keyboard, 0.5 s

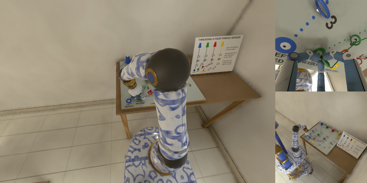R 17 591 419, 32 94 9, 91 -33 25, 10, tips 0 -12 131, 12 7 132, -12 7 132. Base. Head -6 51. Camera 1385, 0 78 62, 100 0 0

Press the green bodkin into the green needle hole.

> a1 j1 x2
